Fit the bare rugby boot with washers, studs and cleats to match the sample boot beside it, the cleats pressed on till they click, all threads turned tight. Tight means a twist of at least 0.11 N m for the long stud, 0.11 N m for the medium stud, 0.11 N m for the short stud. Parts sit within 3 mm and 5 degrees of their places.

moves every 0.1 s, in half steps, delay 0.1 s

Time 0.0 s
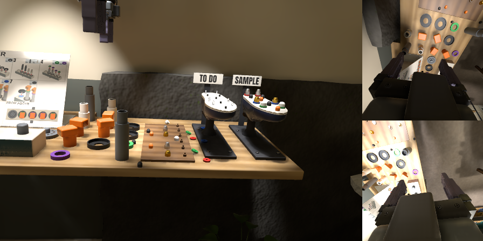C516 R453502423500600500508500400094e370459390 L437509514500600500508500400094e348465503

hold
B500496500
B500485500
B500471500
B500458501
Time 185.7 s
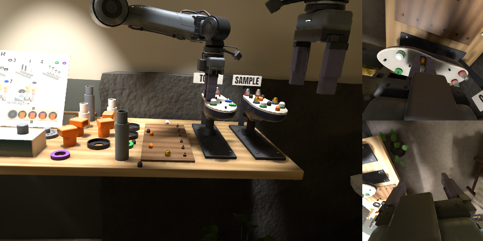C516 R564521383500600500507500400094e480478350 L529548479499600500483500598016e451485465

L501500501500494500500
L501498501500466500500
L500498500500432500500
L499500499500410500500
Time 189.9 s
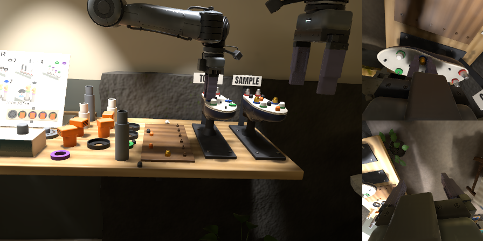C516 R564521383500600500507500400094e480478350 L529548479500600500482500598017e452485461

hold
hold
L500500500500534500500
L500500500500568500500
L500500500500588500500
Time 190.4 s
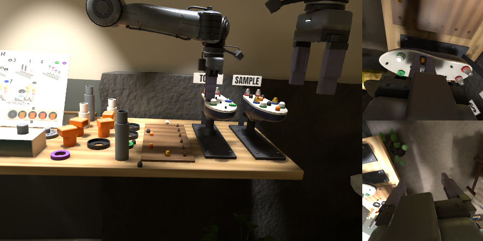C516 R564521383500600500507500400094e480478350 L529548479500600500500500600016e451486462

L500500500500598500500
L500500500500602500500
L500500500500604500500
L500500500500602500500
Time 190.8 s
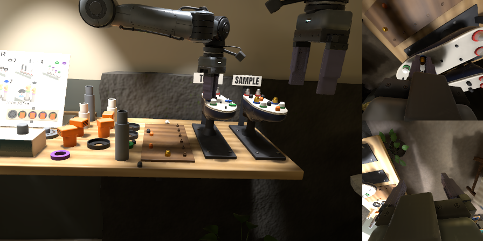C516 R564521383500600500507500400094e480478350 L529548479500600500569500573016e446486462

L500500500500602500500
L499500499500602500500
L499500499500602500500
L499500499500602500500
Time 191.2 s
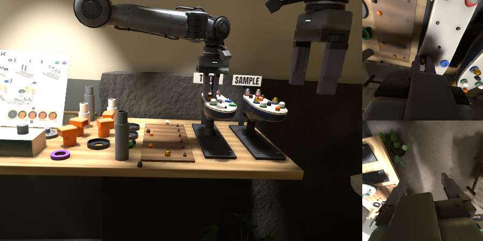C516 R564521383500600500507500400094e480478350 L529548479500600500600500502016e442487461

L499500499500602500500
L499500499500602500500
L499500499500602500500
L499500499500602500500
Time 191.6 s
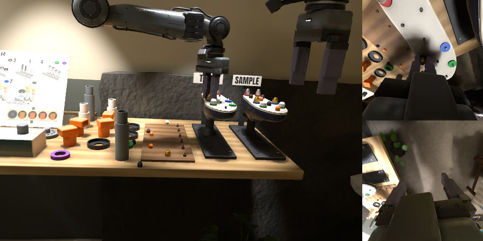C516 R564521383500600500507500400094e480478350 L529548479501600500572500430016e440487461

L499500499500602500500
L499500499500602500500
L499500499500602500500
L497500500500602500500
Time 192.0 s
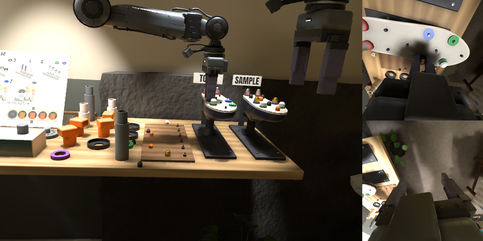C516 R564521383500600500507500400094e480478350 L529548479501600500501500400016e441487460

L497500500500604500500
L497500500500602500500
L497500500501602501500
L497500500501602501500e524496513
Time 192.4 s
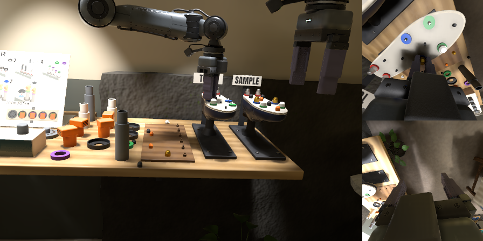C516 R564521383500600500507500400094e480478350 L529548479500600499429500430016e443487461

L497502500500602500500
L499502501500602500500
L499502501500602500500
L499502501500592500500e514498511
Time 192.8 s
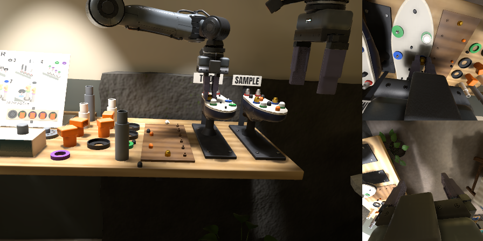C516 R564521383500600500507500400094e480478350 L529548479500600499400500502016e449486463

L499502501500576500500
L499500501501544499500e499500504
hold
hold
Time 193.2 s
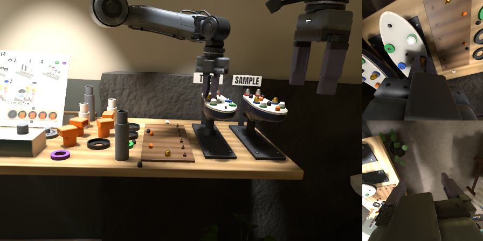C516 R564521383500600500507500400094e480478350 L529548479500600500411500546016e451485465

hold
L500500500500516500500
L500500500500534500500e500500500
L500500500500540500500
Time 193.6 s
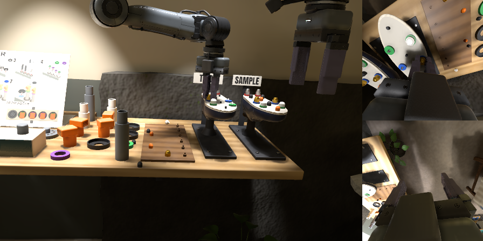C516 R564521383500600500507500400094e480478350 L529548479500600500416500554016e451485465

L499500501500540500500e499500499
L499500501500542500500e496500496
L500500500500540500500
L500500500500494500500
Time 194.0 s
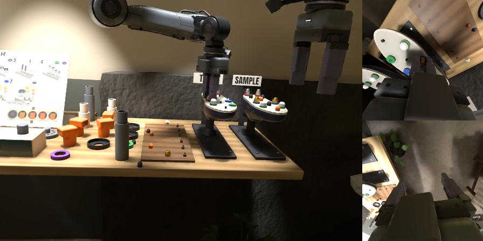C516 R564521383500600500507500400094e480478350 L529548479500600500437500578016e450485465

hold
hold
hold
hold
L500500500500532500500
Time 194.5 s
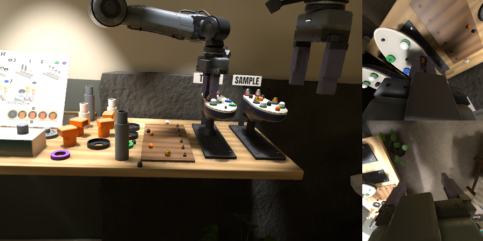C516 R564521383500600500507500400094e480478350 L529548479500600500433500574016e450485464

L500500500500566500500e504500501
L500500500500578500500e499500499
L500500500500580500500e497500500
L500500500500580500500e500500500
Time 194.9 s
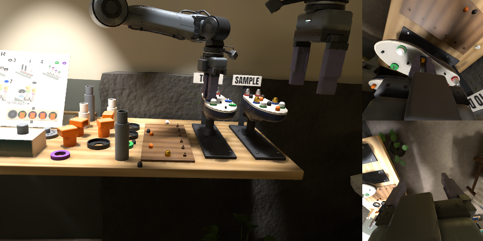C516 R564521383500600500507500400094e480478350 L529548479500600500465500594016e451485465

L500500500500574500510e501500501
L500500500500546500507
hold
L500500500500504500500
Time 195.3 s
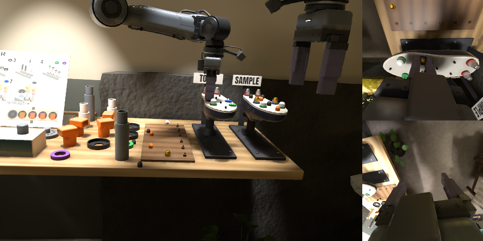C516 R564521383500600500507500400094e480478350 L529548479499600500514500599017e451485465

L500498500
L500486500
L499474499499496499500
L489468486499480499500
